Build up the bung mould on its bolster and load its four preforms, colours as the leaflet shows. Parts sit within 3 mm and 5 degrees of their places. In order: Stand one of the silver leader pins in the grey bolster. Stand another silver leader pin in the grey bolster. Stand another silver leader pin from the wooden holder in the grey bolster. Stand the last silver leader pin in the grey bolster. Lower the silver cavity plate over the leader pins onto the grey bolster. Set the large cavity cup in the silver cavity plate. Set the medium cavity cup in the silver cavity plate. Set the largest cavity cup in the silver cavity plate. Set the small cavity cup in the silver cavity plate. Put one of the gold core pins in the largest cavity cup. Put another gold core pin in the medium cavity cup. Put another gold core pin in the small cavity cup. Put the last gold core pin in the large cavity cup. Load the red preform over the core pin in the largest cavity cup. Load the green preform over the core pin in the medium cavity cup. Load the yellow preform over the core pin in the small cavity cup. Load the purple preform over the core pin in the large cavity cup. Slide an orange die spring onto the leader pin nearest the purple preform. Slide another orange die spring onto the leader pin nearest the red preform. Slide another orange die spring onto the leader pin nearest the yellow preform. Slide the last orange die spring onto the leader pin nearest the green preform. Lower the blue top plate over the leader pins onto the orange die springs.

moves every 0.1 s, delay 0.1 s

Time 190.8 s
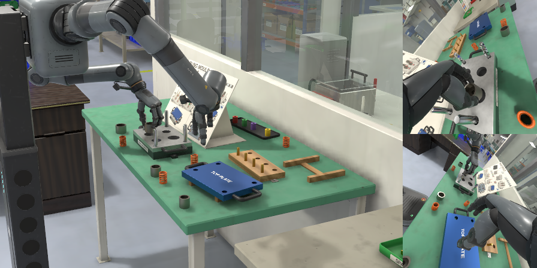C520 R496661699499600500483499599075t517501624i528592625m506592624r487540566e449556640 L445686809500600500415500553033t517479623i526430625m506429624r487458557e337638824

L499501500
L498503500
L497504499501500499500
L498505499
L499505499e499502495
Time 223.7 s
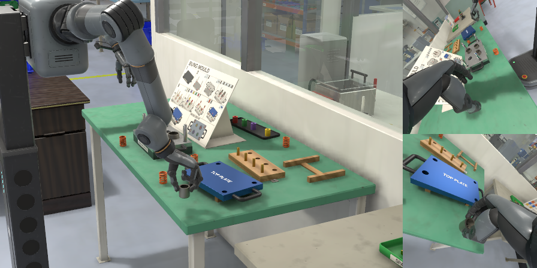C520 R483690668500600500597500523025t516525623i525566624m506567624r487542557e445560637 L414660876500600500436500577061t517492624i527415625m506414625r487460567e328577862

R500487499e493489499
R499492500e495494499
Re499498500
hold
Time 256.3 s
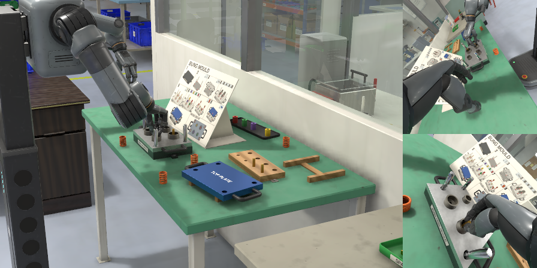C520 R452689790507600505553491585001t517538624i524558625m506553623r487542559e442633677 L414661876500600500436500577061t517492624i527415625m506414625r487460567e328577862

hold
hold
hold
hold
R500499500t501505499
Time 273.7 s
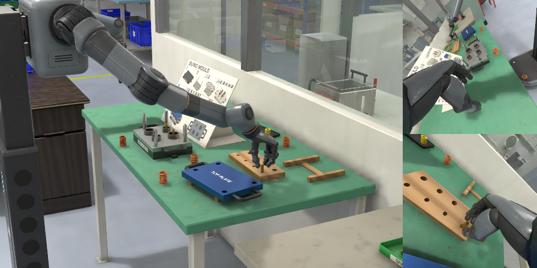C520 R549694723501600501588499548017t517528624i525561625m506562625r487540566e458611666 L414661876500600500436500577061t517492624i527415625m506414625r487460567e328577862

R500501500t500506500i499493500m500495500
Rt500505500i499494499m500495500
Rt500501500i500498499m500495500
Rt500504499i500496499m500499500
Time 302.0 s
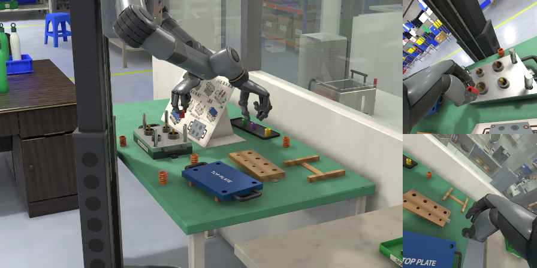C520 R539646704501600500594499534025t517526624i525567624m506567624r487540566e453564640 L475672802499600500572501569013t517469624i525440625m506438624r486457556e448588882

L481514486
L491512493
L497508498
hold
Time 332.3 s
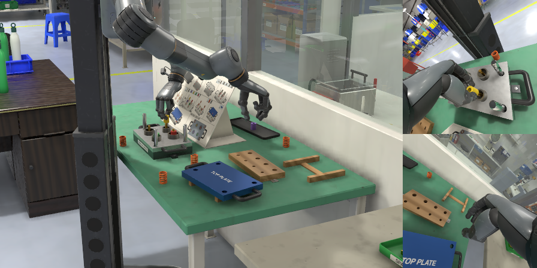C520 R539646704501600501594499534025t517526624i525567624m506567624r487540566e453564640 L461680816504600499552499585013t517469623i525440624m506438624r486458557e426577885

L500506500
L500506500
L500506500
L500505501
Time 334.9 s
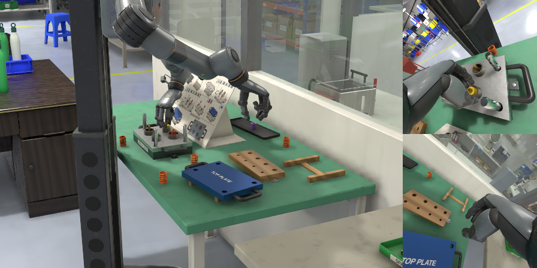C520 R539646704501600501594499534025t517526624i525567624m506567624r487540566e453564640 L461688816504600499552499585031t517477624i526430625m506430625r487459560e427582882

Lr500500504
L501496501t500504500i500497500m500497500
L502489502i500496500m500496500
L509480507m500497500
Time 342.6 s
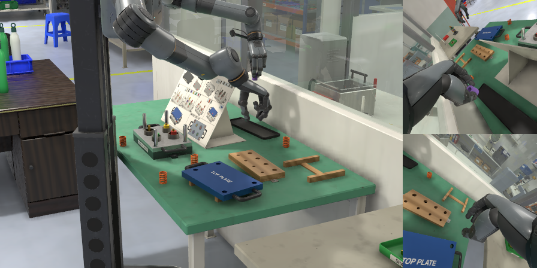C520 R539646704501600501594499534025t517526624i525567624m506567624r487540566e453564640 L551643852500600501481500598013t517468624i525439624m506438625r486457556e466571888

L485457494
L486468494
L490481496
L496492498
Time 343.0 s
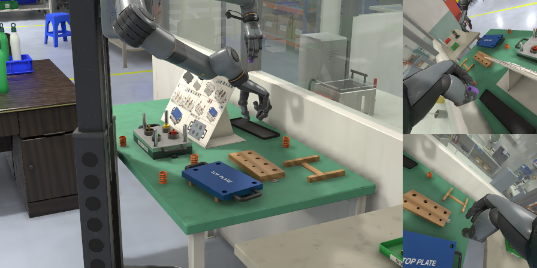C520 R538646704501600501594499534025t517526624i525567624m506567624r487540566e453564640 L545624850500600501481499598013t517468624i525439624m506438625r486457556e459557892

hold
L501500500
hold
hold
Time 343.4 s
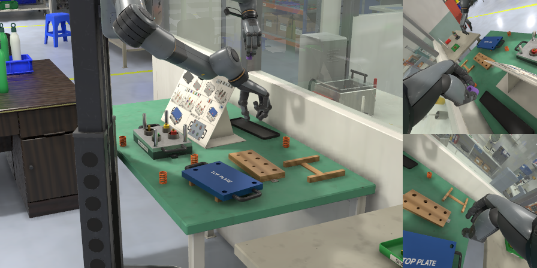C520 R539646704501600501594499534025t517526624i525567624m506567624r487540566e453564640 L545623849500600500481500598013t517468624i525439624m506438625r486457556e459557892

B499500505
B497500515
B495500529
R500499502 L498500502 B493500543
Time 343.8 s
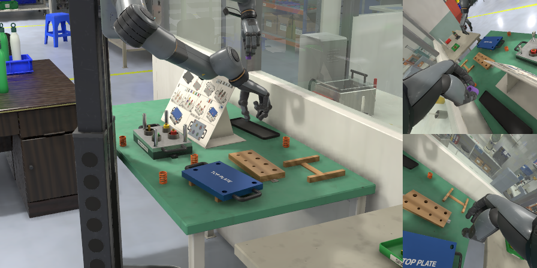C520 R539646706501600501594499535025t517526624i525567624m506567624r487540566e454564640 L543623851500600501479499598013t517468624i525439624m506438625r486457556e457557893

B491500554
L498500503 B489499563
B487499569
L498499500500499500500 B486499574
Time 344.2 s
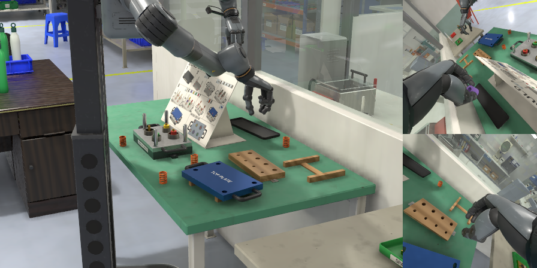C520 R543646724501600501587499549025t517526624i525567624m506567624r487540566e469564646 L525623868500600500465500594013t517468624i525439624m506438625r486457556e434557896

R499500500 L499499499 B486499577
B486499578
L500500500 B486499577
B487499573
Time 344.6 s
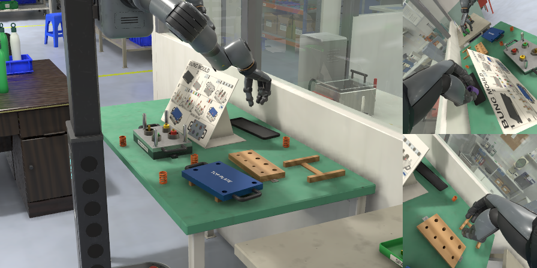C520 R544646751501600501574499567025t517526624i525567624m506567624r487540566e489564658 L494623887500600500444500583013t517468624i525439624m506438625r486457556e398556894

B488499567
B489499558
B491499548
R501500498 B493500536
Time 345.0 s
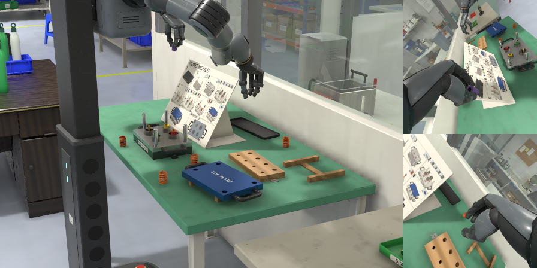C520 R539646775501600501559499581025t517526624i525567624m506567624r487540566e504564673 L462623899500600500429500570013t517468624i525439624m506438625r486457556e368556886

L502500499 B496500524
L503500499 B498500511
R502501499 L504500499500501500500
hold
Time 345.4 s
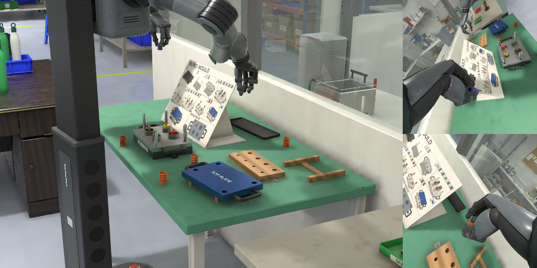C520 R536646784501600501552499585025t517526624i525567624m506567624r487540566e510564680 L450623901500600500423500564013t517468624i525439624m506438625r486457556e356556881

hold
L499500500
hold
hold
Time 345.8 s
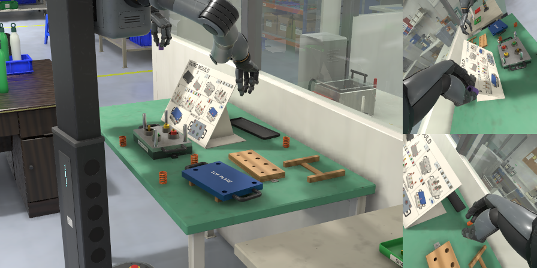C520 R536646783501600501552499585025t517526624i525567624m506567624r487540566e509564679 L451623901500600500424500565013t517468624i525439624m506438625r486457556e357557881

hold
R500500500
hold
hold
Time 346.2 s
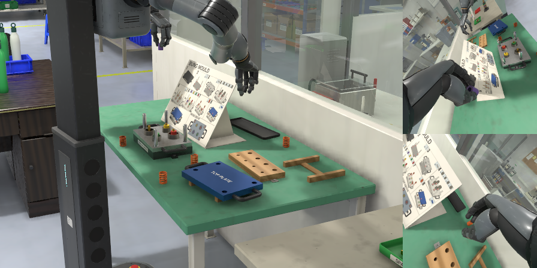C520 R536646783501600501552499585025t517526624i525567624m506567624r487540566e509564679 L451623901500600500424500565013t517468624i525439624m506438625r486457556e357557881

L502502495
L505506488
L511513475t502490497m500507497
L517519464
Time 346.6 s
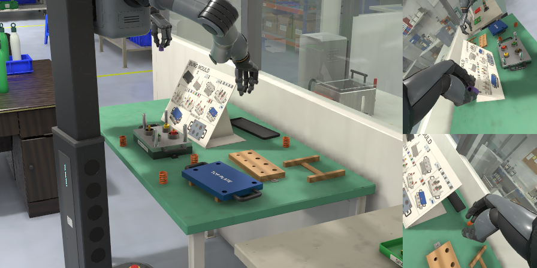C520 R536646783501600501552499585025t517526624i525567624m506567624r487540566e509564679 L452624898500600500424500565013t517468624i525439624m506438625r486457556e357557881

L520522457
L521522455
L520522455
L518523455
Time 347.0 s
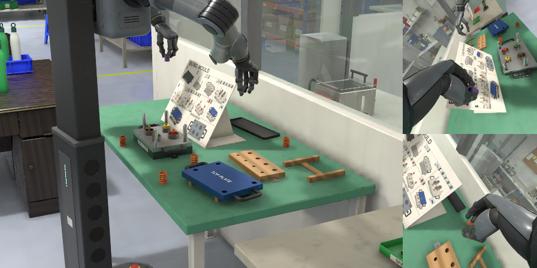C520 R536646783501600501552499585025t517526624i525567624m506567624r487540566e509564679 L460633882499600500424499565013t518468624i525439624m506438624r486457556e359564881

L514524455
R500500500 L510524454
L505524453500501500500
L500525452
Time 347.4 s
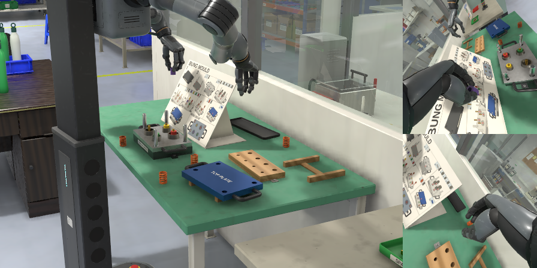C520 R536646783501600501552499585025t517526624i525567624m506567624r487540566e509564679 L466644862500600500424500565013t518468624i525439624m506438624r486457556e363575879

L494525453
L489524454
L484524455
L479524456t500489497i500504499m500506498
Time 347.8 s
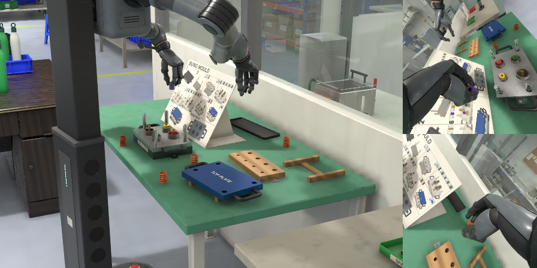C520 R536646783501600501552499585025t517526624i525567624m506567624r487540566e509564679 L464655842499600500424499565013t518468624i525439624m506438624r486457556e363585873

L476523458
L475522459
L475522459
L475523459
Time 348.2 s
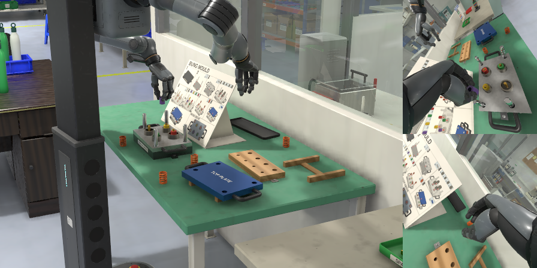C520 R536646783501600501552499585025t517526624i525567624m506567624r487540566e509564679 L455665824500600500424500565013t518468624i525439624m506438625r486457556e356592862

L479522466
L485520476
L492515487
L497509496
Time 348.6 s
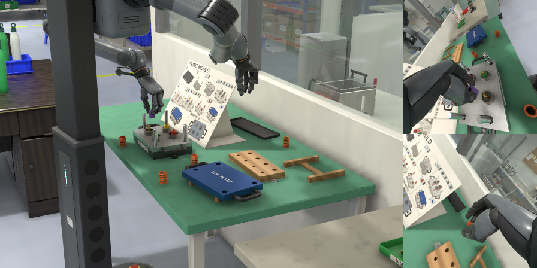C520 R536646783501600501552499585025t517526624i525567624m506567624r487540566e509564679 L446674809500600500424500565013t518468624i525439624m506438625r486457556e350597851

hold
L500501501
hold
hold
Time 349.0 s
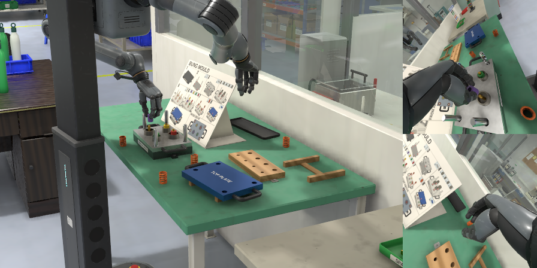C520 R536646783501600501552499585025t517526624i525567624m506567624r487540566e509564679 L445677808500600500424500565013t518468624i525439624m506438625r486457556e349597850

hold
L499501501
L498503501500501499500
L497505501
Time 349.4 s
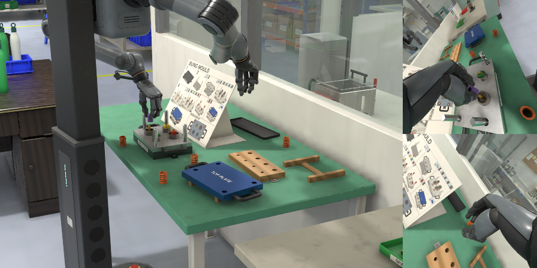C520 R536646783501600501552499585025t517526624i525567624m506567624r487540566e509564679 L445677808500600500424500565013t518468624i525439624m506438625r486457556e349597850

L497505501501500499500
L497504501
L498504500
L498505500
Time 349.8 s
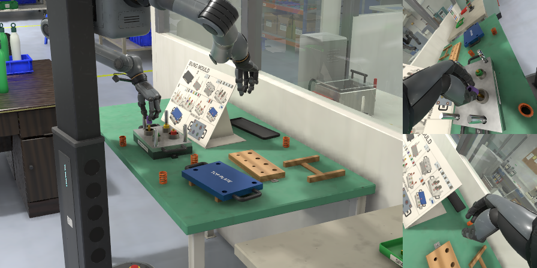C520 R536646783501600501552499585025t517526624i525567624m506567624r487540566e509564679 L444679809501600501424500565013t518468624i525439624m506438625r486457556e349597849

L498505500501500500500
L499505501
L499505500
L500505500
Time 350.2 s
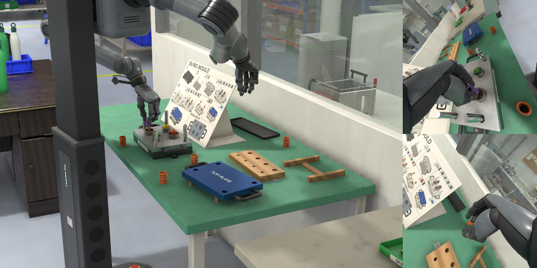C520 R536646783501600501552499585025t517526624i525567624m506567624r487540566e509564679 L443681809501600502424499565013t518468624i525439624m506438625r486457556e349597849

L500506500t499490497
L500506500
L500505500
L500505500
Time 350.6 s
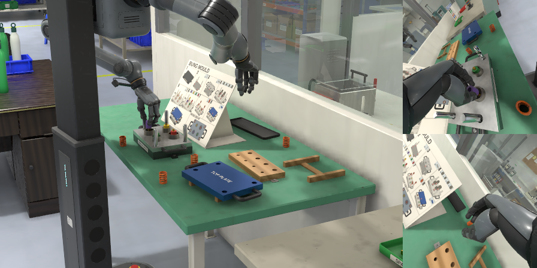C520 R536646783501600501552499585025t517526624i525567624m506567624r487540566e509564679 L443684809501600502424499565013t517468624i525439624m506438625r486457556e349598848

L500505500
L500505500
L500505500
L500506500
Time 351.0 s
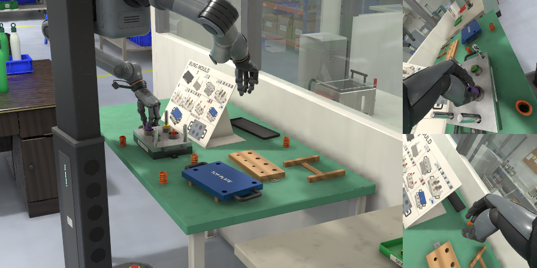C520 R536646783501600501552499585025t517526624i525567624m506567624r487540566e509564679 L443686809501600502424499565014t516468624i525439624m506437625r486457556e350599848

L500506500
L501505500500500499500t502489497m500507497
L501504500
L500503500
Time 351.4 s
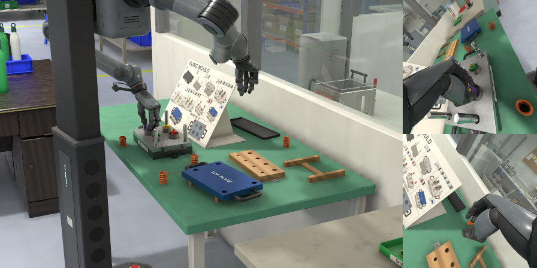C520 R536646783501600501552499585025t517526624i525567624m506567624r487540566e509564679 L444688809502600502424500565014t517468624i525439624m506437625r486457556e351600848

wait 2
Lt500490497
L500499500t500496499i500502500m500503499
Lt500501500i500499500m500499500
L500499500t500501500
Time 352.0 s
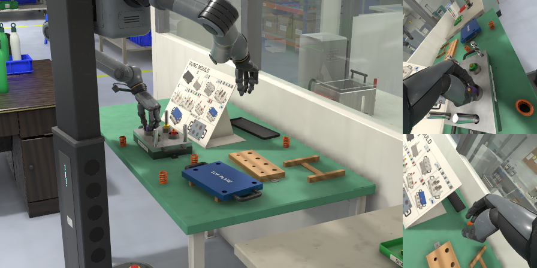C520 R536646783501600501552499585025t517526624i525567624m506567624r487540566e509564679 L444689809502600502424500565015t517469624i525439625m506437625r486457556e351600847

Lt500501500i500498500m500498500
Lt500502500i500497500m500498500
Lt500504500i500496500m500496500
Lt500509500i501491500m500491500r500502504
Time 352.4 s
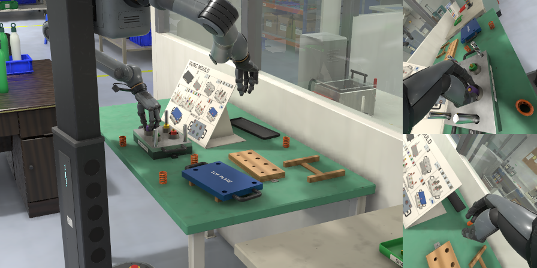C520 R536646783501600501552499585025t517526624i525567624m506567624r487540566e509564679 L444688809502600502424500565021t517472624i525435625m506434625r486457556e351600847

Li501492500r500501505
Lr500500506
Li500497500r500501506
Li500499500
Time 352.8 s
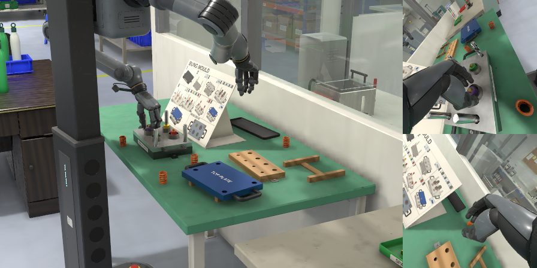C520 R536646783501600501552499585025t517526624i525567624m506567624r487540566e509564679 L444688809502600502424500565036t517479624i526427625m506426625r487458562e351600847

L500494500t500506500i501494500m500495500r500501503
L499488499t500506500m500494500
L493485492500503501500r500500501
L485485484500506501500i500498500e490492500
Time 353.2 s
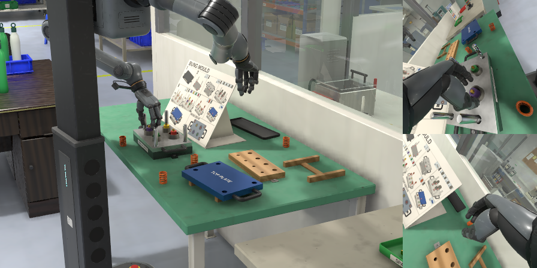C520 R536646783501600501552499585025t517526624i525567624m506567624r487540566e509564679 L443685808502600502425500566046t517484624i526422625m506421625r487460566e350599848

L475493478499510500500t500501500e489491500
L468503476499513500500e492490504
L463508488499514501500
L461510505499514501500
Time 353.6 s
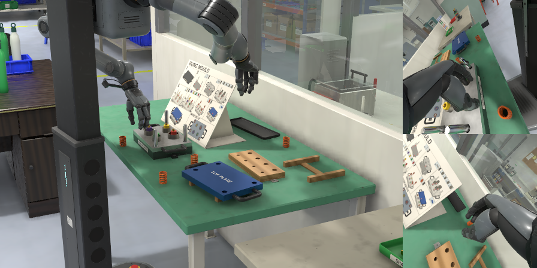C520 R536646783501600501552499585025t517526624i525567624m506567624r487540566e509564679 L432684799501600501436500577049t517486624i526421625m506420625r487460566e346595848

L464511517499513501500
L470512521499511501500
L481511515499507501500
L492509507500504501500
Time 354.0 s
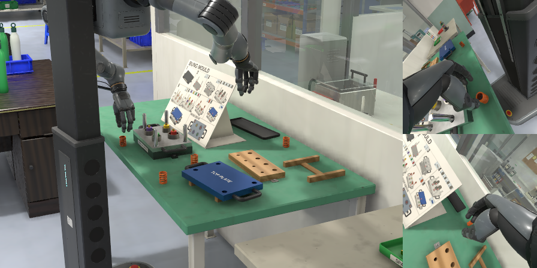C520 R536646783501600501552499585025t517526624i525567624m506567624r487540566e509564679 L418688806500600500451500587049t517486624i526421625m506420625r487460566e347586861

L499505501
L500502499
hold
hold
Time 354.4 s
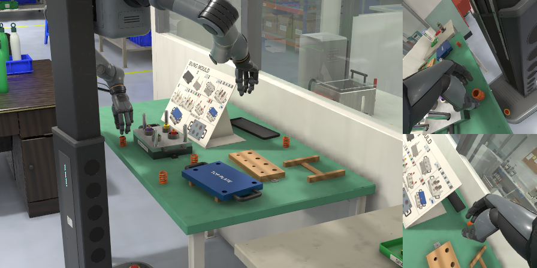C520 R536646783501600501552499585025t517526624i525567624m506567624r487540566e509564679 L417690806499600500453500588049t517486624i526421625m506420625r487460566e349585863

L501503500t500497500i500502500m500503500
L501507499t500495500i500505500m500506500
L502512499500500499500t500495500
L502516499t500495500i500505500m500506500
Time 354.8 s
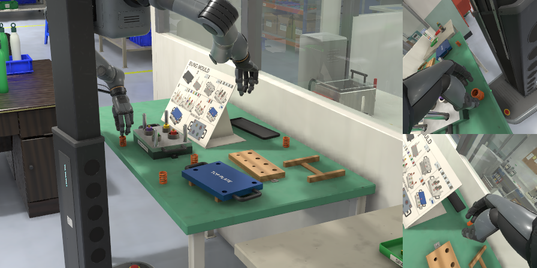C520 R536646783501600501552499585025t517526624i525567624m506567624r487540566e509564679 L417692806500600500453500588042t517483624i526424625m506424625r487460566e350587863

L501518499t500496500i500505500m500506500
L500517499t500496500i500505500m500506500
L500512500t500496500i500505500m500506500
L500507500t500495500i500505500m500506500
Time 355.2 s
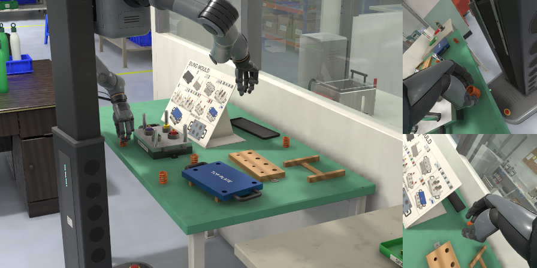C520 R536646783501600501552499585025t517526624i525567624m506567624r487540566e509564679 L417700806500600500453500588031t517478624i526430625m506431625r487460566e352591861

Lt500495500i500505500m500506500
L500501500t500495500i500505500m500506500
Lt500500499i500505500m500501499
Li500505500
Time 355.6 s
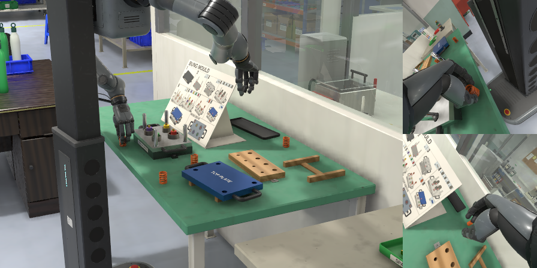C520 R536646783501600501552499585025t517526624i525567624m506567624r487540566e509564679 L417701806500600500453500588022t517475624i525436625m506436626r487460566e353592861

Lt500494499i500501500m500504499
Lt501487498i500502499m500507498r500500498
Lt501484497i500503498m500508498r500500497
Lt501486497i500504498
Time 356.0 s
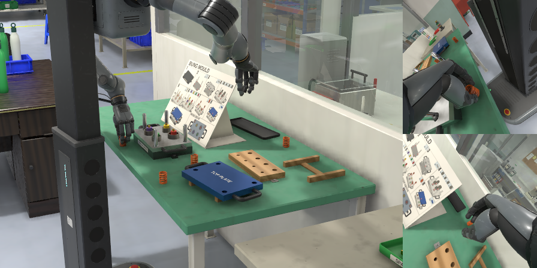C520 R536646783501600501552499585025t517526624i525567624m506567624r487540566e509564679 L417701806500600500453500588021t517474624i525437625m506437625r487460565e353592861

Li500505498m500508497r500500497
Lr500500497
L500499500t501486497
L500493500r500500497
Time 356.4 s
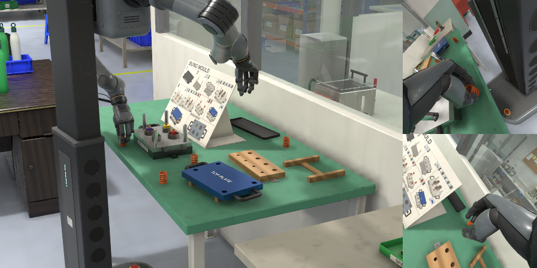C520 R536646783501600501552499585025t517526624i525567624m506567624r487540566e509564679 L417701806500600500453500588020t517474624i525437624m506437625r487460562e353592861

L500485501m500509497
L499473507t501485496i500506499r500499497
L497465513500502500500
L496471518500508500500t501483495i499507498m500510496r500499498
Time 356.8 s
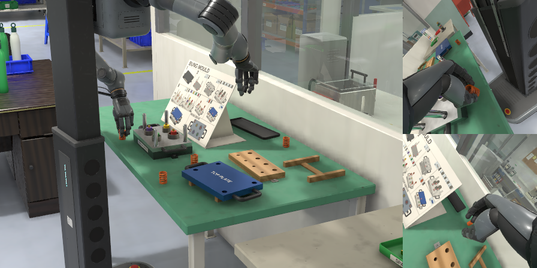C520 R536646783501600501552499585025t517526624i525567624m506567624r487540566e509564679 L417692808500600500453500588020t517473624i525437624m506437626r487459558e351588863

L496480521499514500500r500499499
L496485527499517500500r500499499e523474530
L496486532500518501500r500499499
L497485531500518501500
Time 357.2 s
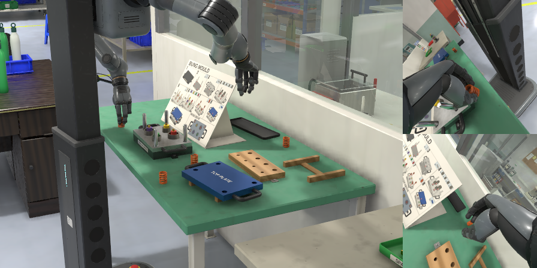C520 R536646783501600501552499585025t517526624i525567624m506567624r487540566e509564679 L415684818501600500472500596020t517473624i525437624m506437626r487458557e356575875

L500485527500518500500
L504486520500519500500
L510485514500519501500
L516485507500518501500
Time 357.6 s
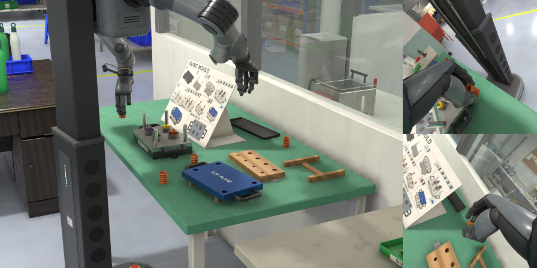C520 R536646783501600501552499585025t517526624i525567624m506567624r487540566e509564679 L416677828500600500499500600020t517473624i525437624m506437626r486457556e364567882

L521486501500518500500
L526486494500518500500
L530485489500518500500
L531485486500518501500
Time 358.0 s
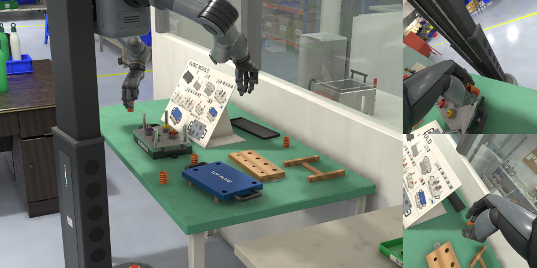C520 R536646783501600501552499585025t517526624i525567624m506567624r487540566e509564679 L425671828500600500526500596020t517473624i525437624m506437626r486457556e372569885

L530487486500517501500
L524493489500514500500
L516500493500511500500
L507504497500507500500
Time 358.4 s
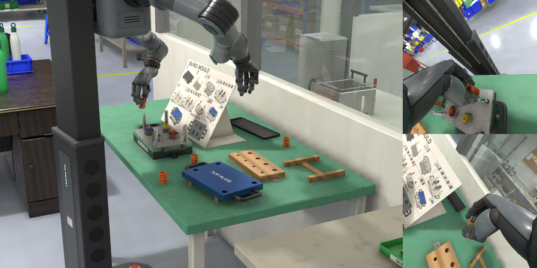C520 R536646783501600501552499585025t517526624i525567624m506567624r487540566e509564679 L437667823500600500548500588020t517473624i525437624m506437626r486457556e386576885

L501504499500504500500
hold
hold
L500500500
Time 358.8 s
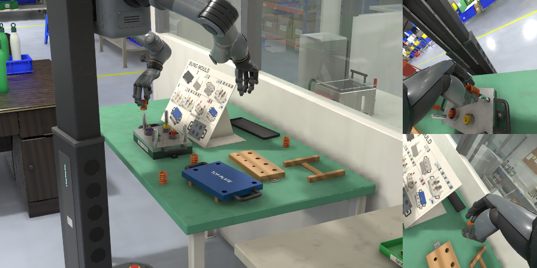C520 R536646783501600501552499585025t517526624i525567624m506567624r487540566e509564679 L438668822499600500553500585020t517473624i525437624m506437626r486457556e390579884

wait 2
L500502500
L500504500501500499500
L500504500
L500504500
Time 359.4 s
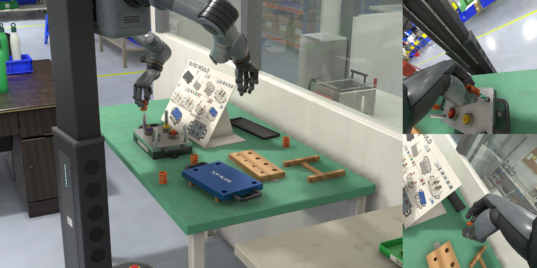C520 R536646783501600501552499585025t517526624i525567624m506567624r487540566e509564679 L438669822500600501552500585020t517473624i525437624m506437626r486457556e390579884

L500505501
L500505501501500500500
L500504500
L500504499
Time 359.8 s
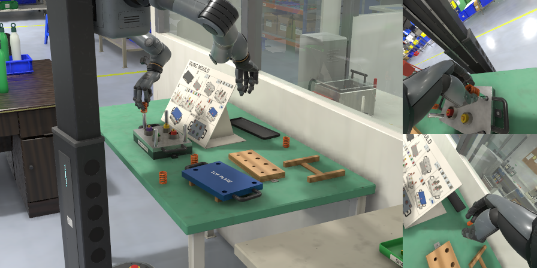C520 R536646783501600501552499585025t517526624i525567624m506567624r487540566e509564679 L438671823500600502552499585020t517473624i525437624m506437626r486457556e390580884

L500505500
L500504500
L500502500
L499501500
